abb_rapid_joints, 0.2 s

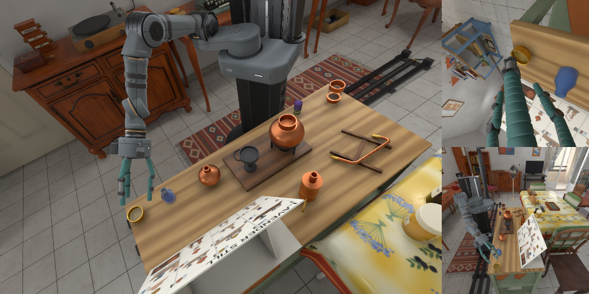R joints 69 -68 59 87 130 25 -65, 764 -79 95, 75 25 -62, -59 -16 -79, 86. Torso joints 693. Base. Camera 828 414 722, -46 -41 -79, -49 86 -16
MoveAbsJ [68.9,-68.1,58.9,86.6,129.7,25.1,-64.8], vmax, fine, tool0;
g_MoveTo 85.7;
Set_torso [693.4];
Set_base [0.0,0.0,0.0];

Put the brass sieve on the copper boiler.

MoveAbsJ [68.7,-67.4,61.4,83.9,131.3,24.9,-66.4], vmax, fine, tool0;
